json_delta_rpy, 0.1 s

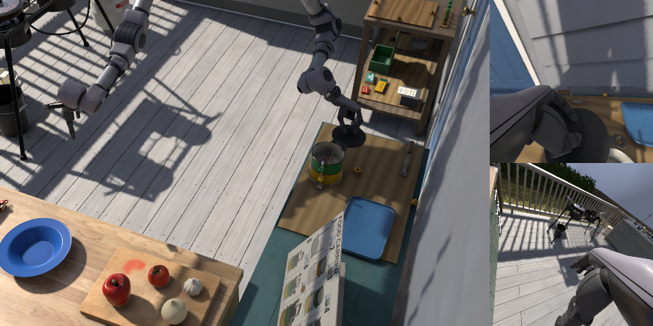R 576 -419 260, 13 -3 -99, -84 -53 -9, 96, tips 15 -12 123, 26 105 124, 5 106 125, -16 106 122, -40 102 103. L 315 539 197, 39 14 -91, 35 -94 0, 17, tips 15 -31 123, 22 -63 125, 5 -64 125, -12 -43 56, -28 -40 51. Base. Camera 1830 454 1500, -69 -14 -71, -20 98 1

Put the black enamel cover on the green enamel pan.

{"left": {"position": {"x": 12.3, "y": -14.1, "z": -1.3}, "grip": 0.03}}
